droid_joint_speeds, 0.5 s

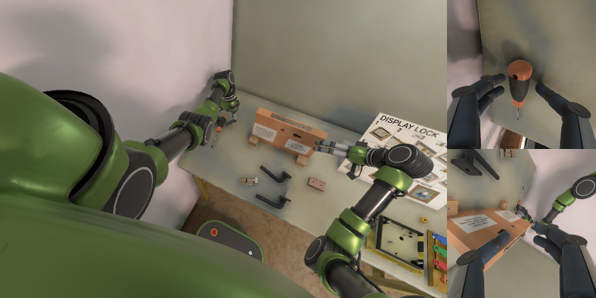R joints 12 13 111 32 -104 -104, 547 -137 232, 6 91 -41, -47 39 79, 38, tips 0 -28 146, 12 28 147, -12 27 146. L joints 11 42 41 25 -98 95, 629 311 25, -31 20 -93, 13 -96 -25, 50, tips 0 32 145, 12 -34 147, -12 -36 147. Torso joints 637. Base. Camera 93 30 825, 43 22 -88, 46 -89 0

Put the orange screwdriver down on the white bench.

[0.00, 0.01, -0.01, 0.00, 0.00, 0.00, 0.94, 0.000, 0.023, -0.007, 0.000, -0.018, -0.005, 0.000, -0.019, -0.005, 0.00, 0.02, -0.03, 0.00, 0.01, -0.01, 0.09, 0.000, 0.061, -0.009, 0.000, -0.024, 0.000, 0.000, -0.019, 0.001, -0.001, 0.000, 0.000, 0.000]
